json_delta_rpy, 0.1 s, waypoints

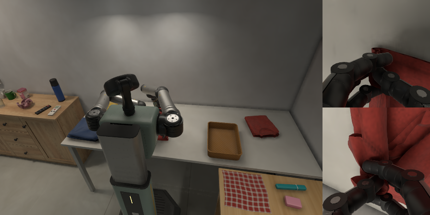R 680 -58 64, 24 -41 -88, -8 90 -44, 0, tips 0 1 142, 23 -7 142, 0 16 150, -23 -8 141. L 364 -116 46, -2 -55 -84, -7 84 -54, 0, tips 0 4 142, 23 10 141, 0 -12 150, -23 7 142. Base. Camera -712 -354 1108, 79 18 -58, 18 -98 -7

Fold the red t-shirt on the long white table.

{"right": {"position": {"x": 0.0, "y": 7.3, "z": -11.9}, "rotation": {"roll": -1.5, "pitch": -1.4, "yaw": -1.0}, "thumb": {"thumb_x": 0.0, "thumb_y": 15.9, "thumb_z": -10.8}, "index": {"index_x": 0.0, "index_y": -1.4, "index_z": -0.8}, "middle": {"middle_x": 0.0, "middle_y": -23.3, "middle_z": -9.6}, "ring": {"ring_x": 0.0, "ring_y": -0.3, "ring_z": -0.2}}, "left": {"position": {"x": -0.6, "y": 3.7, "z": -7.3}, "rotation": {"roll": -2.5, "pitch": -0.2, "yaw": 0.0}, "thumb": {"thumb_x": 0.0, "thumb_y": -16.7, "thumb_z": -10.0}, "index": {"index_x": 0.0, "index_y": 0.2, "index_z": -0.4}, "middle": {"middle_x": 0.0, "middle_y": 22.6, "middle_z": -9.9}, "ring": {"ring_x": 0.0, "ring_y": 2.4, "ring_z": -0.9}}, "base": {"forward": -0.1, "left": -0.4, "turn_left": 0.0}}
